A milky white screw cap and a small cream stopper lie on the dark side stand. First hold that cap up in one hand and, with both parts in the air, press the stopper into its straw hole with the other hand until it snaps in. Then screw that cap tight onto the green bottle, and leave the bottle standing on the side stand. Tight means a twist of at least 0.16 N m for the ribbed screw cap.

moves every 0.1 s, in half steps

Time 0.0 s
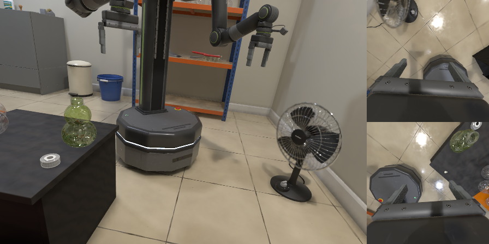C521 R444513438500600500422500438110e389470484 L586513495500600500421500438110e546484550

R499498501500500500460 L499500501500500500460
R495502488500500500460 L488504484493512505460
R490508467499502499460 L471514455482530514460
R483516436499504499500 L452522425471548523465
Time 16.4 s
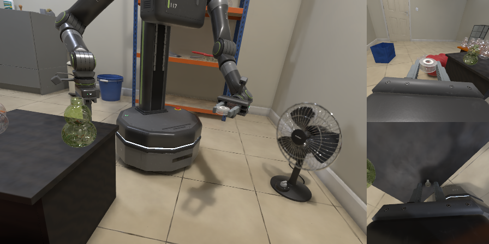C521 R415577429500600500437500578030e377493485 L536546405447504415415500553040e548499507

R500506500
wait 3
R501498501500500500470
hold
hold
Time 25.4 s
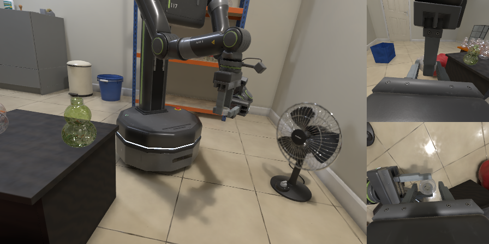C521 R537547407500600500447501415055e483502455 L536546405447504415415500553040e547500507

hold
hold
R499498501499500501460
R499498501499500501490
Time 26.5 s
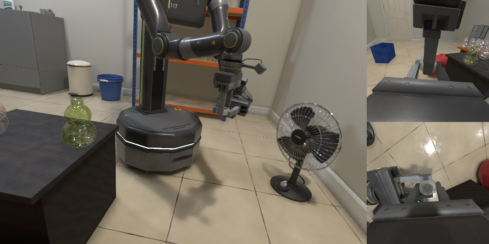C521 R537547407500600501447501415041e483502455 L536546404447504415415500553040e547500507

R499498501
hold
hold
hold
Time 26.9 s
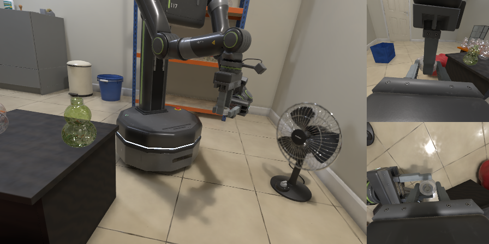C521 R537547407500600501447500415041e483502455 L536546405447504415415500553050e547500507

hold
hold
hold
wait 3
R483498474
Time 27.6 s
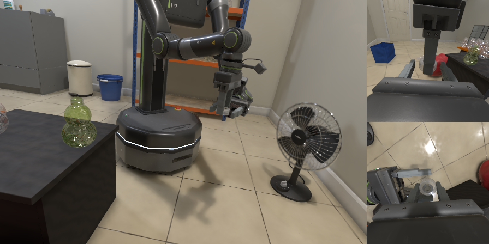C521 R537547407500600501447501415041e483502455 L536546405447504415415500553065e547500507

R461496448499496499500
R431494443499476499500
R406490455500454500500
R387488473500436500500
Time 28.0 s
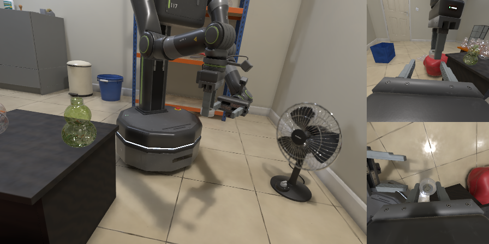C521 R520546395500600500469500405041e472503447 L536546405447504415415500553065e547500507

R381486489500424500500
R379486496500418500500
R377484496499416501500 L496498504500502500534
R378484498499418501500 L484504512504512496500
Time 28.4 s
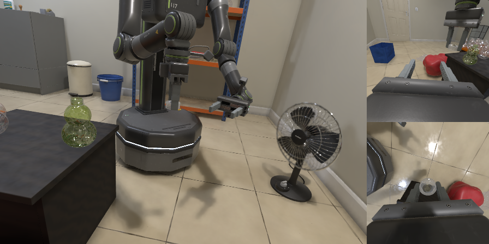C521 R493543394500600499530499405041e449508446 L535547405446504416416500554065e547499507

R379486496501418501500 L473510521509522490500
R379486496501418501500 L467516527515526487500
R379484496500418500500 L470520530518526486500
R377484496500416500500 L479518527516522488500
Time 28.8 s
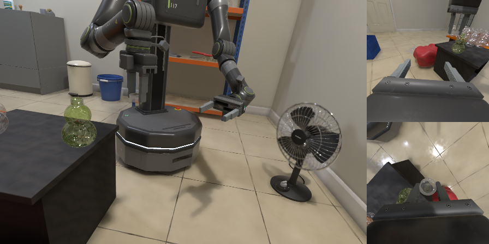C521 R467540392500600500581500441041e421505444 L529551410432519429428500569096e547500507

R377484496500416500500 L487514520512516489500
R381484497500418500500 L495506512505508494500
R385484496500422500500 L497500506
R398486497500430500500
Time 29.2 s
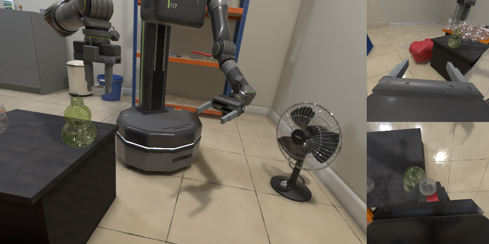C521 R441537391500600500600500497041e393490444 L527553412430524433431500573099e547500507

R413488497500442500500
R436490499500456500500
R455492499500470500500
R476496500500484500500
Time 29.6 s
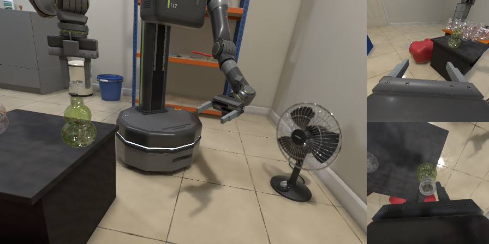C521 R428535391500600501596500527041e380476445 L527553412430524433431500573099e547500507

R493498502
hold
R500498503499500501500
hold
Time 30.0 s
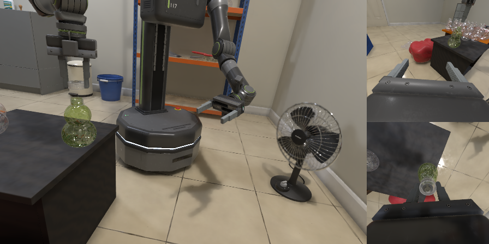C521 R428535391500600500596500528041e379476445 L527553412430524433431500573099e547500507

hold
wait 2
L499496504
L500494506
hold
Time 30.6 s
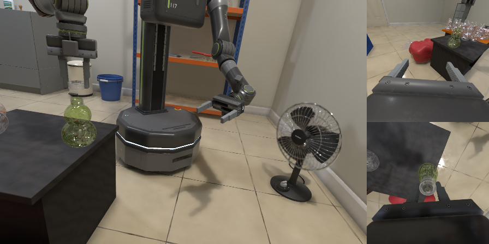C521 R428535391500600500596500528041e379476445 L527552412430524433431500573099e546501508

hold
hold
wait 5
R500514494
R502532489
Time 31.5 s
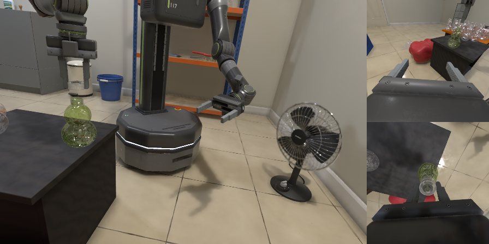C521 R428537390500600500596500528041e380477445 L527552412430524433431500573099e546501508

R502534491
R501526499
R499520501
R500518503
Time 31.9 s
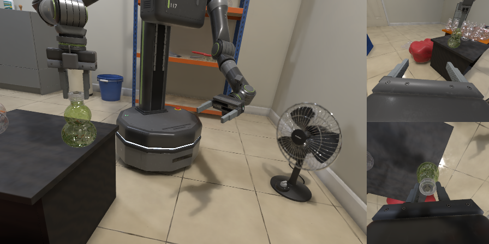C521 R428544389500600500596500528041e383483447 L528552412430524433431500573099e546501508

hold
R500502500
hold
hold
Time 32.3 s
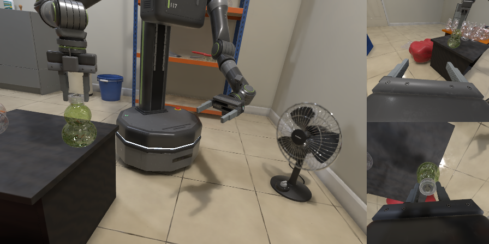C521 R428545389499600500596501528041e384484447 L527552412430524433431500573099e546501508

R500504503
R500508503499504499500
R500508503499526499500
R500508500501552499500
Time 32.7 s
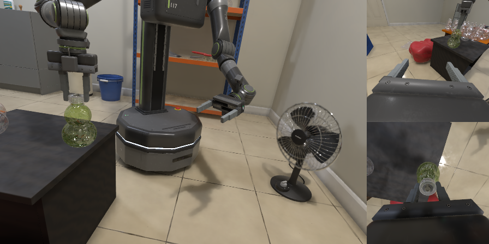C521 R428545389499600500599501515041e384484447 L527552412430524433431500573099e546501508

R500508500501576499500
R500508503499594499500
R500508503499602499500
R501508501499604499500
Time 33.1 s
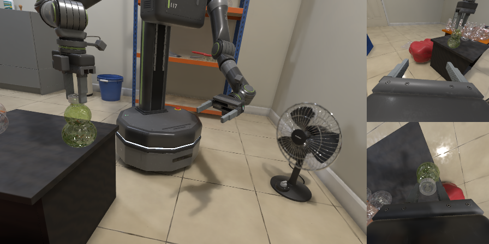C521 R428545389500600501586501449041e384484447 L527552412430524433431500573099e546501508

R500508500499604499500
R500508500499604499500
R500508500497604500500
R500508500497604500500
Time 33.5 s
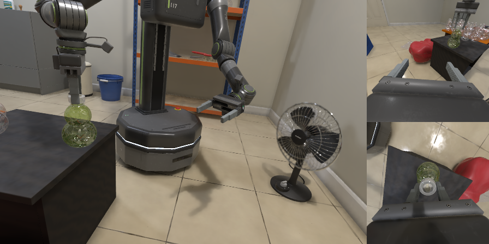C521 R428545389500600501525501403041e385484447 L527552412430524433431500573099e546501508

R499508501497604500500
R499508501497602500500
R499508501497604500500
R500508500499604501500
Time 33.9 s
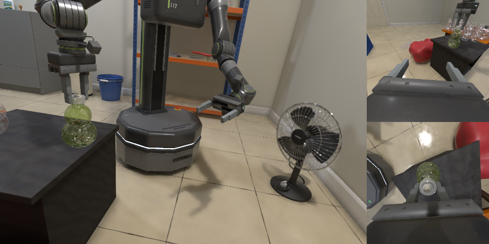C521 R428545389500600501450501413041e384484447 L527552412430524433431500573099e546501508

R497508500499604501500
R497508500499604501500
R497508500499604501500
R499508501497604503500
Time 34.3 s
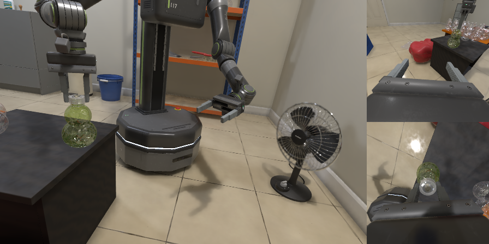C521 R428545389501600501404501472041e384484447 L527552412430524433431500573099e546501508

R497508503497604503500
R496508502499602501500
R496508502499604501500
R497508503500604503500
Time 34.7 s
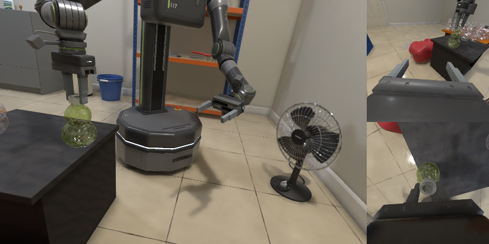C521 R428545389501600500412501547041e384484447 L527552412430524433431500573099e546501508

R497508503500604503500
R497508503501600501500
R497508503501586501500
R497506503501568501500
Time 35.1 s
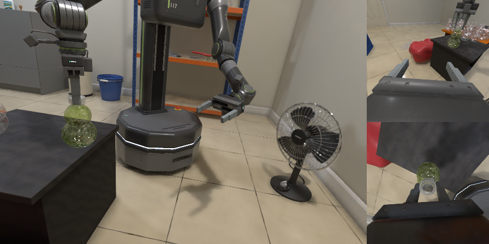C521 R428546388500600500461500592041e384484447 L527552412430524433431500573099e546501508

R499506504500540500500
hold
hold
R497506503
R500502503501498501500
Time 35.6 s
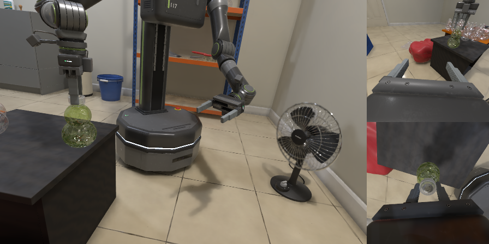C521 R428546389500600499472501596041e384484447 L527552412430524433431500573099e546501508

R510484507501488501500 L499498501
R527464509501472501500
R556468510500442500500
R579486514500414500500
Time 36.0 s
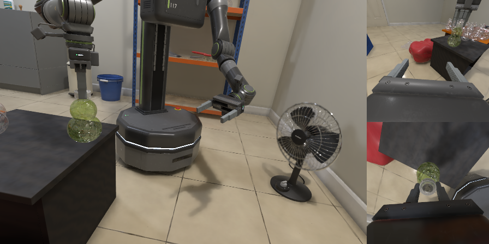C521 R434541390500600500449500586041e387486445 L527552412430524433431500573099e546501508

R590498517500402500500
R593500517500402500500
R593500517500402500500
R593498517500400500500
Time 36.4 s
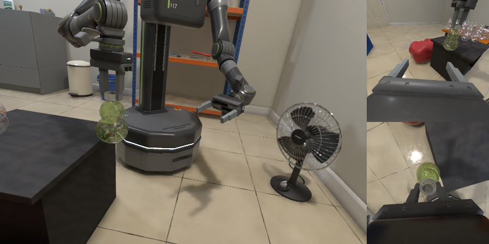C521 R455541393500600500404500529041e405499445 L527552412430524433431500573099e546501508

R593498517500400500500
R593500517500400500500
R590500517500400500500
R590500517500400500500
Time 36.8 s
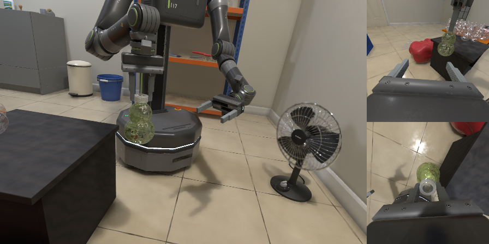C521 R475541397500600500411500455041e427508447 L527552412430524433431500573099e546501508

R592500518500400500500
R593498517499400499500
R593498517499400499500
R591500515500400500500
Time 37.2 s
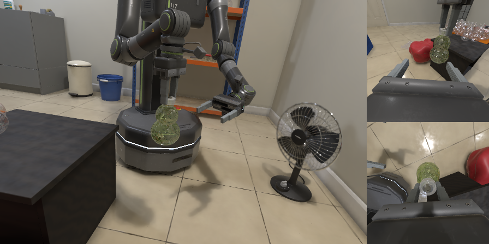C521 R495542400500600500466500406041e448511450 L527552412430524433431500573099e546501508

R591500515500400500500
R592498518499402499500
R588498523499414499500
R581498527499430499500
